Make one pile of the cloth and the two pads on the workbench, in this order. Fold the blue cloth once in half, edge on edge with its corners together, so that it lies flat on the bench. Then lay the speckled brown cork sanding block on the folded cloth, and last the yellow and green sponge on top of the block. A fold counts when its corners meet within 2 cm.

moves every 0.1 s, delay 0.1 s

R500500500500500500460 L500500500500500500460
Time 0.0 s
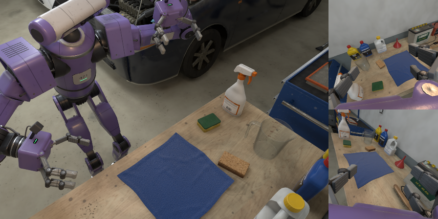C547 R434652339594533496501486401128e315686364 L510605429542543420411500454128e519638526

R501501501500500501460 L501508498501499503460
R502504502499499503460 L502520494503498507460
R504507503498497505500 L504532489505498511500
R506509503498497507500 L505540486507497514460
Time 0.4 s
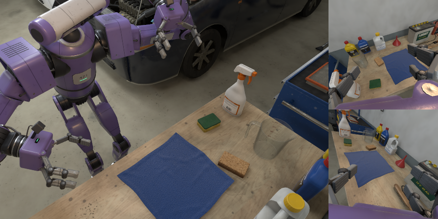C547 R434653340593536497503485401124e315685363 L510611427540548422413495452119e519639527

R506511504499497508460 L505546485507496516460
R506512505498496509460 L505549485507496516460
R507512506498495509470 L504551485507497516477
R507512506498495509500 L502551484508497517500
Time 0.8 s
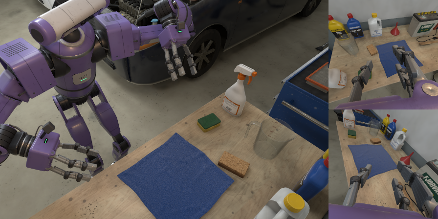C547 R438659343587549502512482402051e317678356 L513635420528566431420477445050e518642528

R507513506498496509500 L501549484508496517500
R507512505497496509500 L499548485507496517500e502501495
R506512506497496509500 L497545486507495516500e504500492
R506512506498496509500 L496540487507494515500
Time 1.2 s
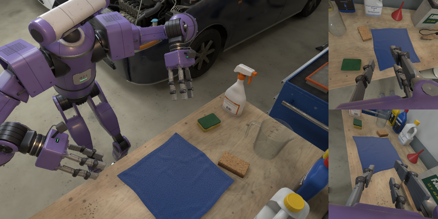C547 R440663345581559504519480404050e319673352 L513654414515578439430465438050e519641527

R507512505498496509500 L496531490506491512500
R507512505498496509500 L496520493505487508500
R506512506498495510500 L497514495505484506500
R506512506498495509500 L497513496505483506500
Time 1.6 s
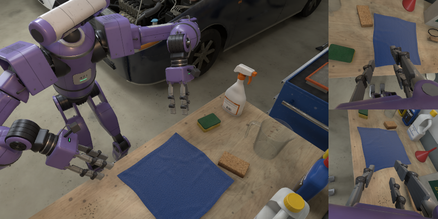C547 R443670348570571507530480407050e326665344 L512667409512585450451461422050e522636520

R507512505498496509500 L497514496505483506500
R507512505498496509500 L497514496505483506500
R507512506497496509500 L497513496506484506500
R507512506497496509500 L496513496506484506500
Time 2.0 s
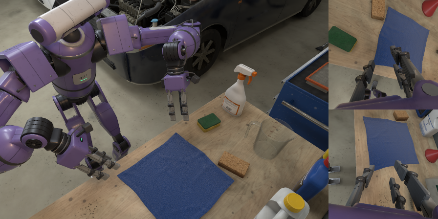C547 R446675350560580508537481409050e332663341 L511672408515590459473463411050e525637513

R507512506498496509500 L496513496505483506500
R506512506498495509500 L496513496505483506500
R506512505498495509500 L496513496506484506500
R507512505498496509500 L495512496506484506500
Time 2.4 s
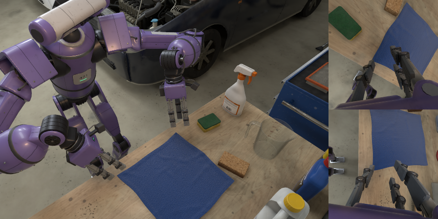C547 R449680353548588508546483413050e342661337 L509678406515594470501470405050e528643502

R507512505498496509500 L494512496506483505500
R507511506498496509500 L494513497505483505500e501504482
R506510505498496508500 L494513496505484506500e501499484
R505509505498496507500 L494513496505484506500e500499484
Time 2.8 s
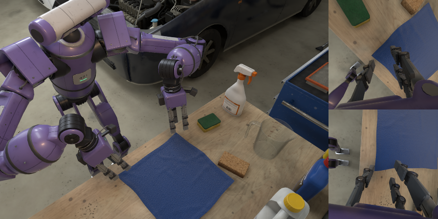C547 R452686356533594507554487417050e356660334 L506685404512598483531480407050e529647490

R504508503498497506500 L495512496505487505500e500500486
R503505502499498504500 L496509497503491503500e501497492
R502503502499499502500 L497505499502494502500e501496496
R501501501499500501500 Le500498498
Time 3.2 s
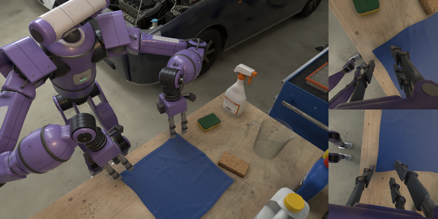C547 R454688357527596506558489419050e361660334 L505689403509599491546488412050e529646485

hold
R499500500
hold
R501504500500499502500 L500504500500498501500
